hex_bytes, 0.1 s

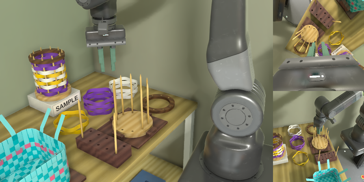R -100 370 852, -1 100 0, -99 -1 -14, 20. Camera 613, -2 47 88, 100 4 0

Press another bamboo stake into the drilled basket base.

87C8BA80B7EA7FA801D17
